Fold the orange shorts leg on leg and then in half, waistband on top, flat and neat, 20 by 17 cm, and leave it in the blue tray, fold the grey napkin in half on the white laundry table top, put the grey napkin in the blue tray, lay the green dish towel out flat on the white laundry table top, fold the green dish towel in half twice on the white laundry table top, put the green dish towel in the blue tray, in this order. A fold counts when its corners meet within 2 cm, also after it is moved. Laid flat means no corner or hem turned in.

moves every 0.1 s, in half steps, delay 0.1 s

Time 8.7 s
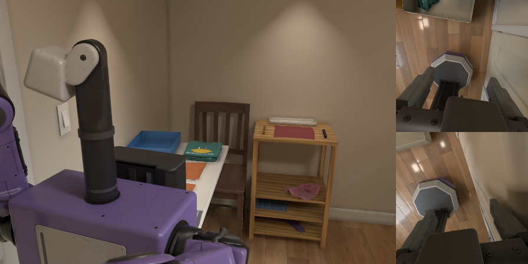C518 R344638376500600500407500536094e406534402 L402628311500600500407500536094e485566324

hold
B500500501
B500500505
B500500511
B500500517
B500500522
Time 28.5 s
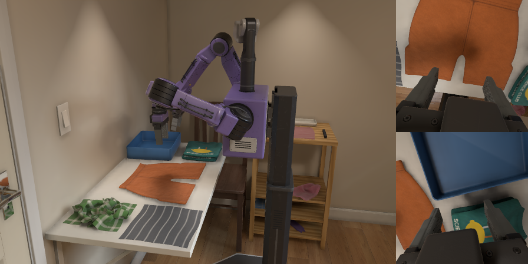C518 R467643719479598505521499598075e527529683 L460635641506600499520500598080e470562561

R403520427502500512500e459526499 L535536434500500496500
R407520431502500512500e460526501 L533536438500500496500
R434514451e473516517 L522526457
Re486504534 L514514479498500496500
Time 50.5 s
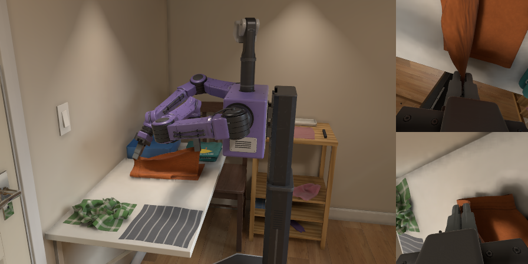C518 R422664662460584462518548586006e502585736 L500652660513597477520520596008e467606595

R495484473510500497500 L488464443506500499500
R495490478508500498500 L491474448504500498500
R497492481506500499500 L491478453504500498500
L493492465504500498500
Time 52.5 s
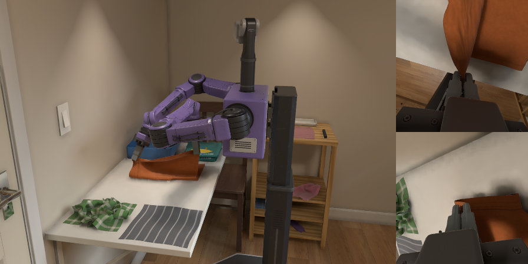C518 R422665660461585464518546587006e499584732 L499655653513597477520520596008e465608587

R504518520490500503500 L509536538492500502500
R504518520490500503500 L511538537494500501500
R503518519489500501500 L511538537495500503500
R504520516491500500500 L510540536495500503500
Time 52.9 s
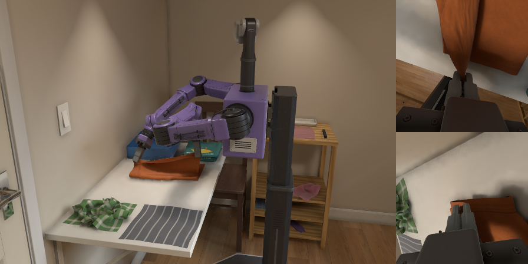C518 R423669663459581459518551584006e502588736 L501662661512595472520525595008e467609595

R504520516489500501500e517530523 L508540537493500504500
R505522518490500503500e518532525 L509542538492500502500
R504522520488500504500 L510542540492500502500
R504520520488500504500 L509542538494500501500
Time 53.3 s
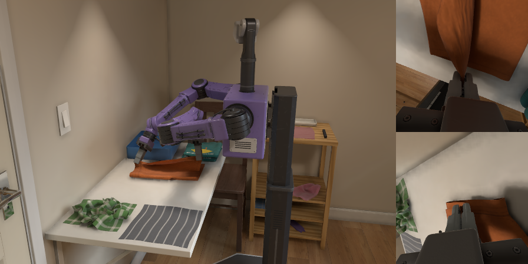C518 R423672666459578454517557581006e504592739 L502669667511594468520530593008e471611603

R503518519489500501500 L508536532494500501500
R503516514490502503500 L507532526494500501500
R502514512490502503500 L505528522
R502514512492500502500 L505524518496500502500
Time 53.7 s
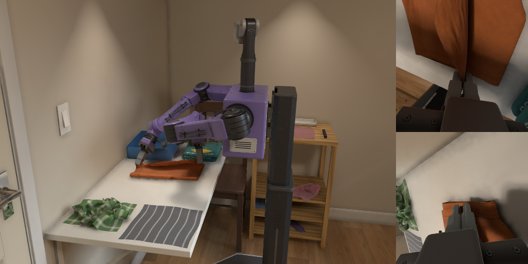C518 R424675669458575449516562577006e507597743 L503675672510593463520534592008e476613611

R500508509494500501500 L504516512
L501508506498500501500
L501502502
hold
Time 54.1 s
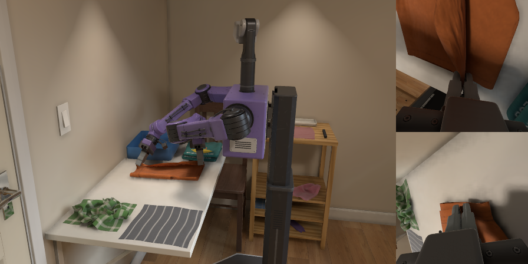C518 R424677671457573447516564575006e509600744 L504678674509592462519536591008e479614615

hold
hold
R501498502502500499504 L501500502500500500505
R501496502502500499514 L501498502502500499512
R501494502504500500500 L501498502
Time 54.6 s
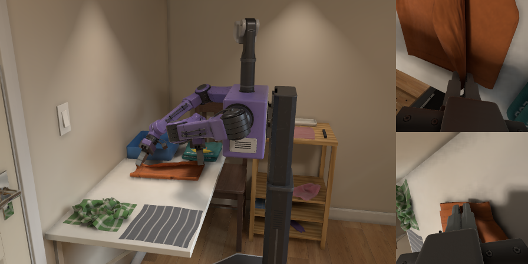C518 R424677671457573447516564575010e509600744 L504678675509592462519536591013e479614615

R502494504504500500510 L499498503502500499510
R500494504504500500500 L499498503502500499500
R501494506504500498500 L500496504
R504496512506500499500 L503496510506500499500
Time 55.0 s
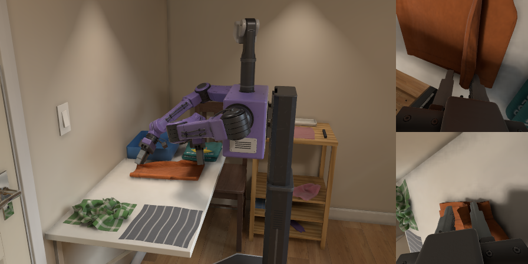C518 R424676671457574448516562576030e509599744 L504677675510592463520535592030e479614615

R505496518508500498503 L504496516511500499503
R505496522511500499500 L505498522514500497500
R506496524512500496500 L506496524516500496500e503518492
R506496524512500496500e505486504 L507498526516500496500
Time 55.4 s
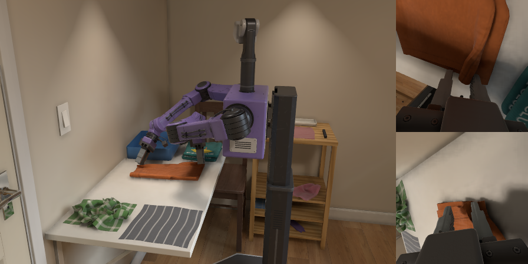C518 R425675674458577452517559579033e509596745 L504677677511594467520530593033e479615614

R504496525512500496500 L506496524516500496500
R506492529515498494500 L505490527517500498500
R507484530516496492503 L504482529519500497503
R507480535519496490500 L505476531520500496500
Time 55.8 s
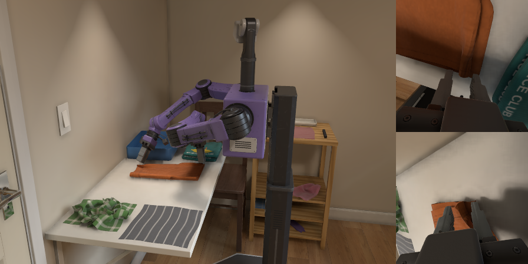C518 R426674678460581457518553583033e510594745 L505676682513596476520521596033e479617613

R508478532519494488504 L501474529520500496500
R508474519524488490500 L497470515518500500500
R506470503526478489500 L488464499515500503503
R506466490530472489500 L484458486513500507500
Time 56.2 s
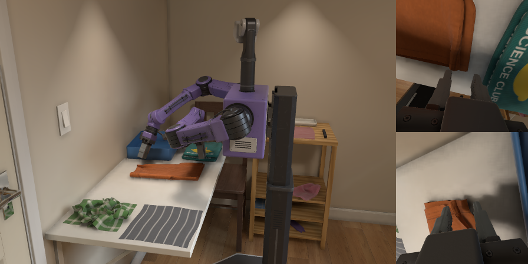C518 R427671684466587465518542589040e510589745 L506672687515598488521509597036e479618611

R504464486530468489506e474476468 L481456481513500507500
R506464486530468489500 L481454481511500508500
R507466487528468490500 L479458477510500506500
R506472486521466493500 L471466459507500505500
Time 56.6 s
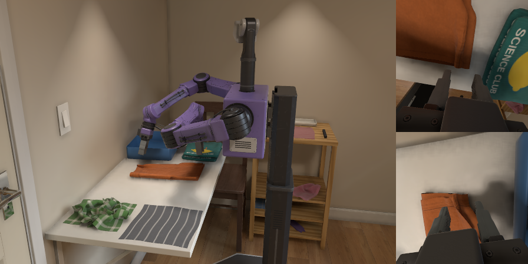C518 R428665682477594476503525597046e505584740 L503665684511599495521502598039e474616606

R504482486516464496503 L459476436505500504503e468496431
R505490484511464499500 L452482417
R504492482509464500500 L449484412499500503500
R502492483506464499500 L448486410
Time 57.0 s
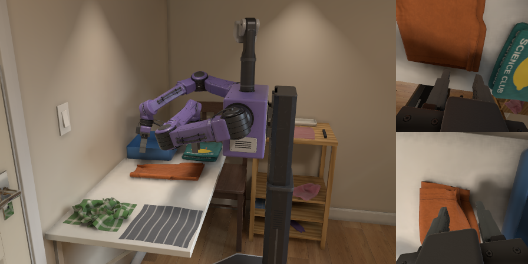C518 R429661680484597483484514598049e502582736 L497659675508600499520499598042e469614595

R503492485508464498503 L449486412499500503500
R503492485508462498500 L448486410e485486406
R503492485508464498500 L448486410499500503500e490488404
R502492483506462499500 L448486410499500503503e496488403
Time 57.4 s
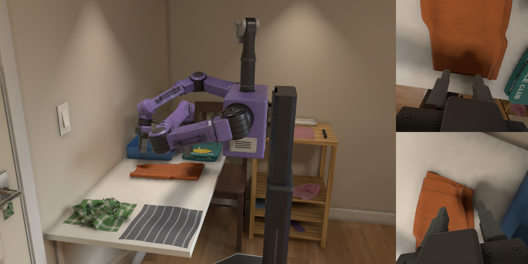C518 R430660677488598485463510592052e501582733 L488657660506600500520499598042e465612579

R504492482506464499503 L448486410e502484404
R503490485507464501500 L448486410e507480406
R503490485509464500500 L448486410499500503500e512478408
R503490485509462500500 L449486412e517478408
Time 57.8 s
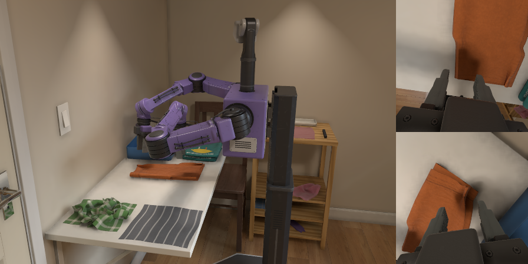C518 R430658674492599486444507583055e499582731 L479655645505600500520499598045e465610562

R503492485508462498503 L449484412e522478409
R503492485506464499500 L449484412499500503500e528478411
R503492485506464499500 L448484410499500503503e533476413
R503492485506464499500 L449486412e537476415
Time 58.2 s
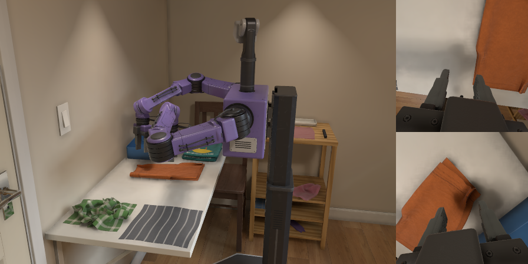C518 R430657672495599490429504570058e497582728 L471652631504600500520499598045e468606546

R503492485508464498503 L448486410499500503500e540476422
R503492485508464498500 L449486412e543480428
R501492486509464500500 L449486412499500503500
R503492485507462501500 L449486412499500503500
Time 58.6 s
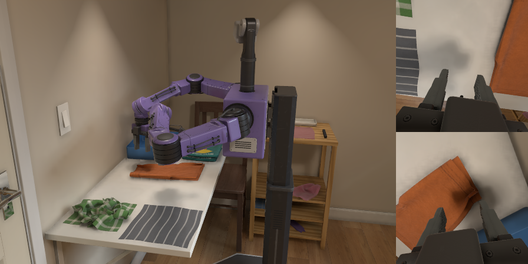C518 R431656669498600493414502551061e496583725 L461650614502600500521499598048e475602532

R502490487509462500504e491506482 L449484412499500503503
R501490486508462498500 L448484410499500503500
R501492486508466498500 L451486415499500503500
R502494490504476500500 L466490439
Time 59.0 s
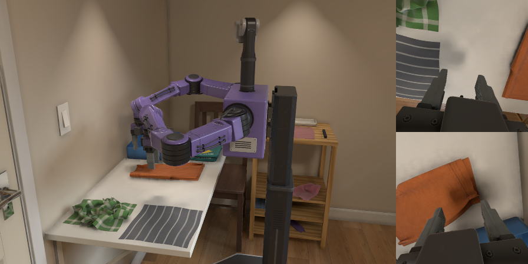C518 R431654666499600498405500531065e494583722 L452647599501600500521499598051e483599521

hold
hold
hold
hold
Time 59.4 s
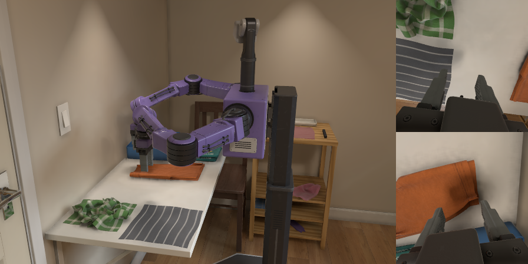C518 R432653665500600500402500521065e493583720 L448646591500600500521500598051e487597517

hold
hold
R499504503500486500497 L500500500
R498508505500474500500
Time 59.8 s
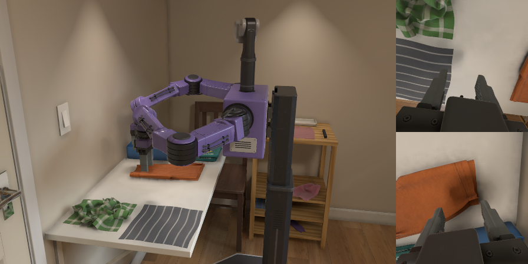C518 R432653665500600500402500521065e493583720 L448646591500600500521500598051e487597518

R497512508500464500500
R497514506500460500500
R497514506500460500500e501520506
R497512506500460500496e501522506
